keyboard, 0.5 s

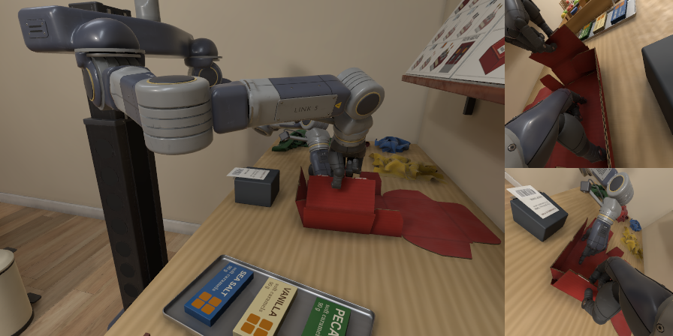R 186 261 579, -2 99 -11, 25 11 96, 0, tips 17 37 106, 19 51 109, 7 45 63, -10 43 56, -22 42 51. L 192 365 749, 0 100 2, -13 -1 99, 67, tips 15 8 123, 15 -105 124, 6 -44 74, -10 -41 66, -21 -39 60. Base. Camera 378, 0 34 94, 100 1 0

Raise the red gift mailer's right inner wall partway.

R> a13 f12 s59 i17 l4 z17 thumb -2 -19 2 index -3 23 1 middle 0 0 5 ring 0 -3 4 little -1 -1 3 L> r12 x16
